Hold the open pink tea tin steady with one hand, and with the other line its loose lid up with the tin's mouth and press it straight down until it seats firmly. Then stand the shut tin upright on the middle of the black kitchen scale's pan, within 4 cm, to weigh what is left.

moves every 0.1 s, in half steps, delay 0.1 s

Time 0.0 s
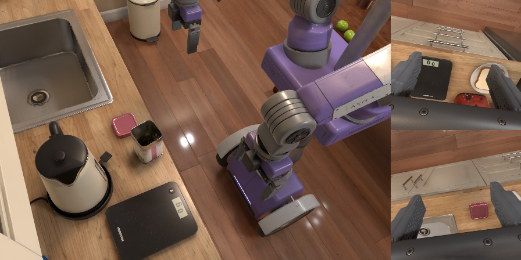C558 R504664430500600500544500410094e560578472 L546662322500600500544500410094e612581348

hold
R498502500 L497502504502498500500
R496504497500500502500 L494504509506492503500
R491510494 L489510516509484506500
R487514492497500504500 L485514524515478509500
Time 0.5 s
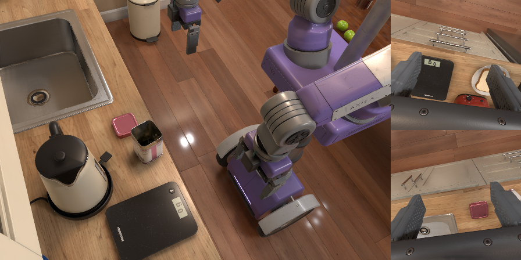C558 R503665429499600500544500410094e559579472 L544663324498600504550504413094e612581348

R483516491497500506500 L482518531518474512500
R481518490497500507500 L480520533518472512500
R482518488497500507500 L479518535520470512500
R481518490497500506500 L479518535520470512500
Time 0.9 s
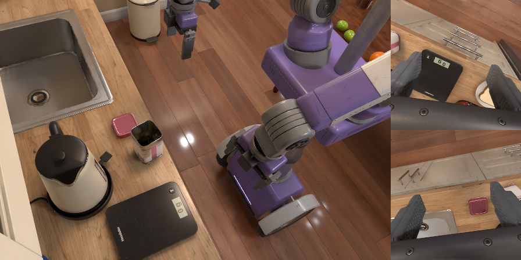C558 R499669427494600497544500410094e557580470 L540668331487598516566521427094e612582347

R481518490497500506500 L478518532520470514500
R481520490497500506500 L478518532520470514500
R482518488497500506500 L478518532520470512500
R480518488497500507500 L478518532520470512500
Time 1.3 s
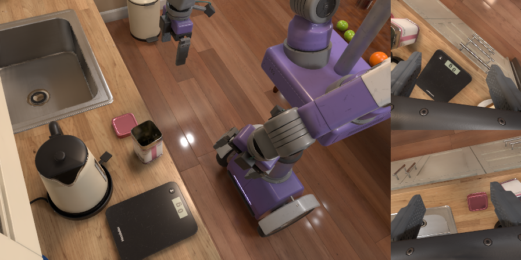C558 R495673425491599495544500410094e554582469 L535672338473593526577537448094e613582346

R480518488497500507500 L478518532520470512500
R481518490497500506500 L478516532520470514500
R481518490497500506500 L478516530520470514500
R481518490497500507500 L478516530520470512500
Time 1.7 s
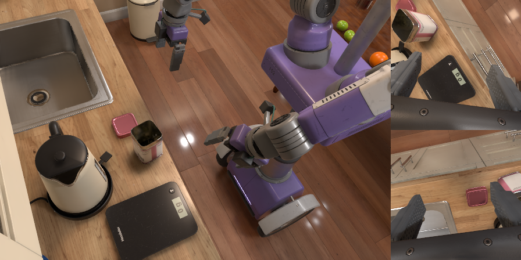C558 R491677422486599493544500410094e552584467 L530675345458585532582551474094e614583344

R482518488497500507500 L478518530520470512500
R482518488497500506500 L478518530520470514500
R482518488497500506500 L478518530520470514500
R481518490497500507500 L478516528520470512500
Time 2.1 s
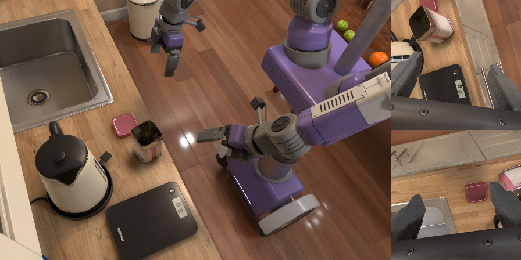C558 R488680420482598491544500410094e550585466 L526679351444576532580559498094e614585341

R481516490 L481516527518472512500
R485514491499500506500 L483516525516476511500
R485514491497500506500 L483516523517476509500
R486516489497500506500 L481514523519474510500e526612407
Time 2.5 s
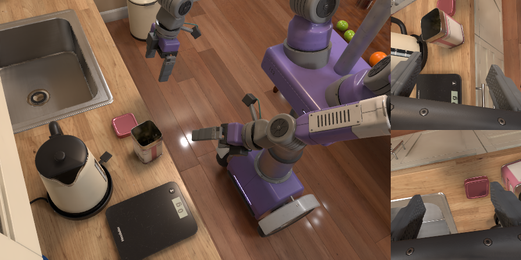C558 R483684418477597489544500410094e547588464 L521683358431567529573564525094e618598325

R482518488497500506500 L479512525518472512500e521634412
R480518488497500506500 L476512520519470516500e511644429
R481518490497500506500 L474512518519468516500e499644449
R481518490497500507500 L474514518520470514500
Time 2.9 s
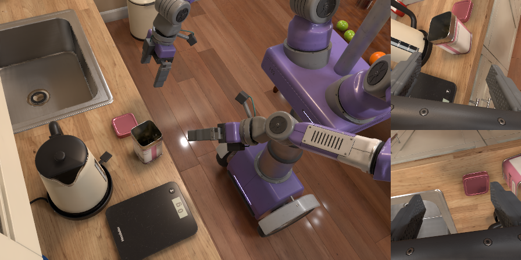C558 R479688416473595486544500410094e544590462 L516686362420556521558565549094e621627309

R481518490497500507500 L474518518520470514500
R482518488497500506500 L477520516520468514500
R482516488497500506500 L477518516520470512500
R481518490497500506500 L479518516520470512500
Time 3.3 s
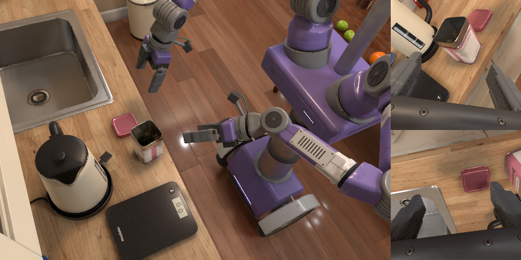C558 R475692413469594484544500410094e542593459 L511690366411545509538560570094e616654309

R481518490497500507500 L479520516520470512500
R481518490497500507500 L478520518520470514500
R481516490497500506500 L479520516518470514500
R481518490497500506500 L481520515518470512500
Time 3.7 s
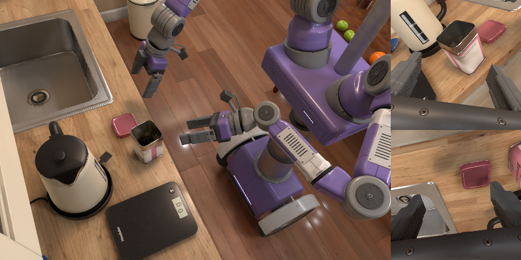C558 R471696411465592482544500410094e540596457 L506694369407536494514551585094e610674316

R481518490497500506500 L481520515520470512500
R482518488497500506500 L481520515520470512500e462550548
R482518488499500508500 L481520517520470512500e451520542
R480516488499500508500 L481522515520468512500e446504539
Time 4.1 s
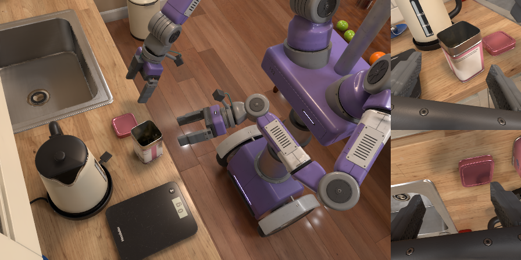C558 R467700409460590480544500410094e538599453 L502699373407530478490537592094e602685326

R482516488497500506500 L481522515518468512500e446500541
R483518493497500506500 L481520515518470512500e445496543
R483516493497500506500 L481520515520470512500e447494545
R487512492497500504500 L483522513520470512500e448492549
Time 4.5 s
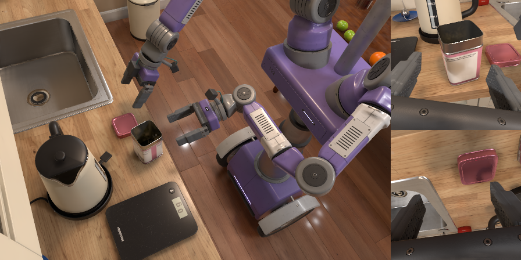C558 R463704406457587478544500410094e536603450 L498704376412527461466521591094e590685336

R491506494499500504500 L483522515520470512500e450490552
R496502499 L483520515518472512500e453494554
L485518513516474511500e462498552
R500500500 L490514510513480508500e474498540
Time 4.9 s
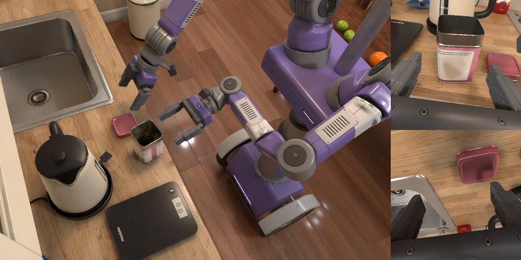C558 R462705406455587478544500410094e535604449 L494708379420525446445505584094e580683347

L495508507509486504500e483496527
L497504504e492498513
L500502502502498500500e497500504
hold
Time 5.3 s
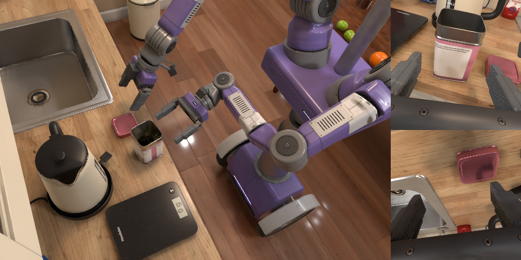C558 R462705406455587478544500410094e535604449 L493709380423526442440500580094e578683351

hold
L491504492
L483510484e494486497
L470514476e487468495
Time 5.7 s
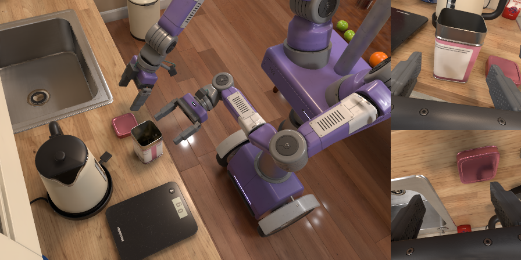C558 R462705406455587478544500410094e535604449 L491710378423526442440500580094e577682351

L461516470e482460499
L459514470e486472501
L463508471
L466504473
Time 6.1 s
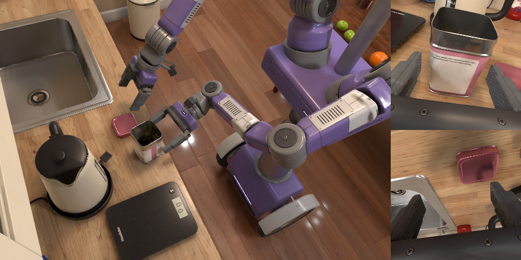C558 R462705406455587478544500410094e535604449 L483713372423526442440500580094e574676351

L468504476
L477504483
L485502491
L493500495
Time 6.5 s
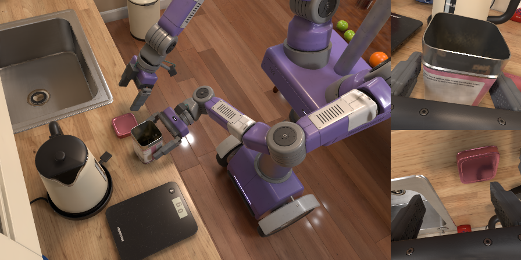C558 R462705406455587478544500410094e535604449 L478714368423526442440500580094e573675352

hold
hold
L500500502500500500460
L500500500500500500460
L502500500500500500460
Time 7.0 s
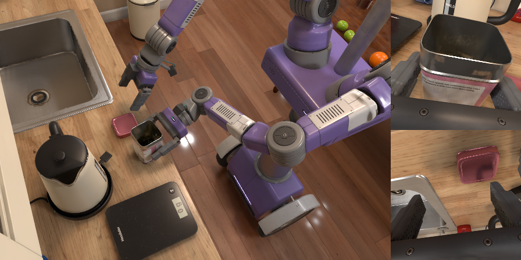C558 R462705406455587478544500410094e535604449 L477714367423526442440500580090e573675352

L500500500500500500460
L500500500500500500460
L500500500500502500490
L500500500500502500490
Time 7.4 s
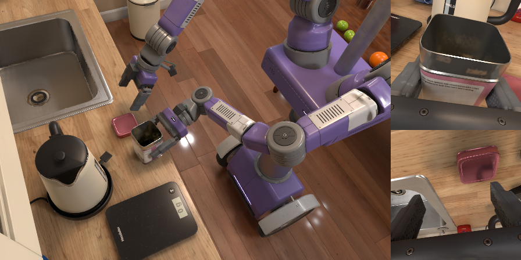C558 R462705406455587478544500410094e535604449 L477714367423526442440500580077e573675351

R501506494 L500496500500504500490
R505512487 L500492498500508500500
R507522475 L501490494500518500500
R508528467 L501488494500526500500
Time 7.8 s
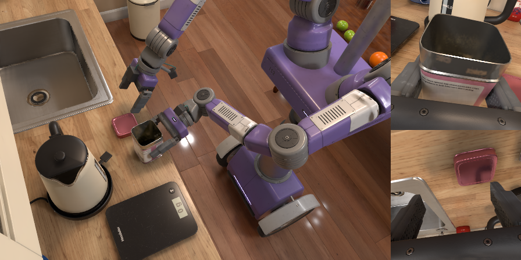C558 R463707404455587478544500410094e535605447 L477713367420526446444500583077e574675349

R511530463 L503492493500532500500
R509530465 L503498493500536500500
R507524473 L503502493500538500500
R505516483 L503504494500536500500
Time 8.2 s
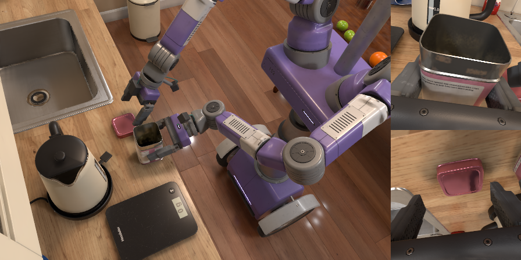C558 R465713396455587478545500410094e535609439 L478712366409526468467500594077e581671337

R501506492 L505508495500530500500
L505510497500524500500
L502508498500516500500
R500500500 L500506498500508500500
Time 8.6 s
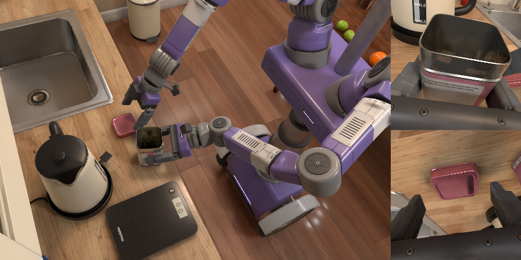C558 R465715395455587478544500410094e535610436 L479714365404526488488500599077e588668328

hold
L500502500
hold
hold
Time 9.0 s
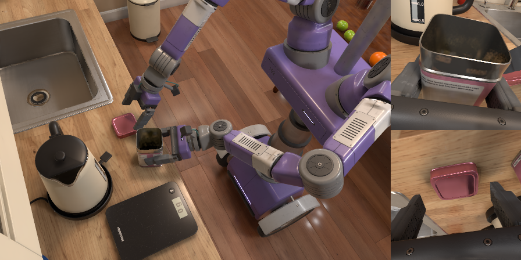C558 R465715395455587478544500410094e535610436 L479714365404526489489500599077e588668328

hold
hold
R496504497
R491510496
R481518492
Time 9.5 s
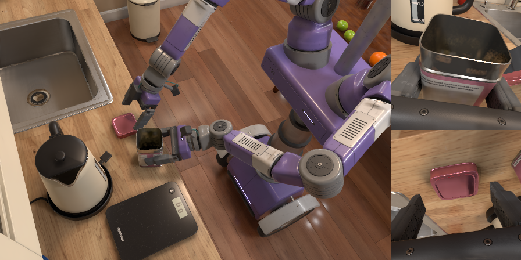C558 R465715394455587478544500410094e535612436 L479714365404526489489500599077e588668328

R476524487
R478526488
R481526490
R487524495
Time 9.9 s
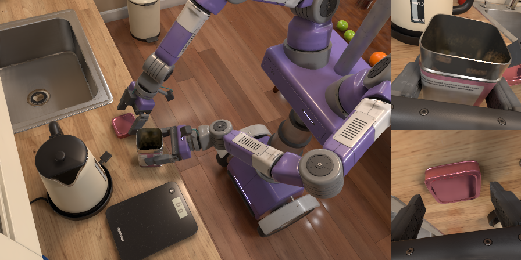C558 R460720392455587478544500410094e531620436 L479714365404526489489500599077e588668328

R491520496
R494514497
R496510497
hold
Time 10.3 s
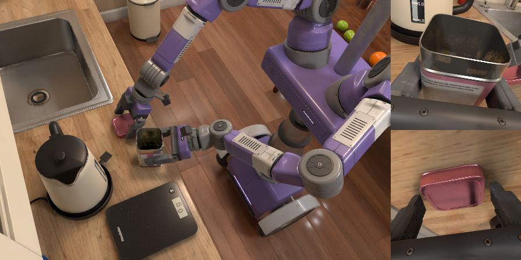C558 R458724391455587478544500410094e530623435 L479714365404526489489500599077e588668328

hold
R500500500498500500460
R500500500500500500460
R500500500500500500460
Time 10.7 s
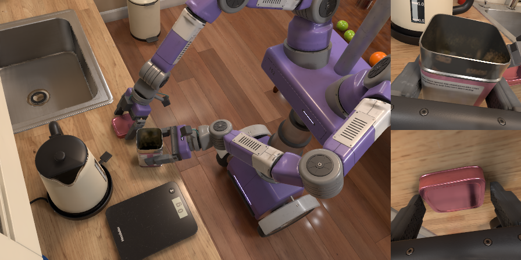C558 R458725391455587478544500410093e530624435 L479714365404526489489500599077e588668328

R500500500500500500460
R500500502500500500490
R500500500500500500490
R500500498500500500490
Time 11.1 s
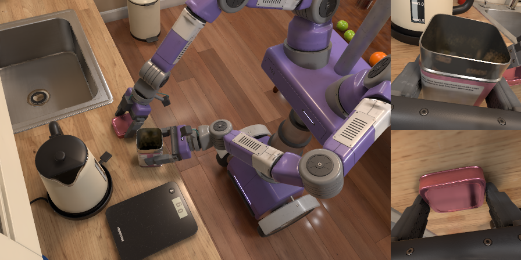C558 R458725391455587478544500410081e530623435 L479714365404526489489500599077e588668328

hold
hold
hold
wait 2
R498490500
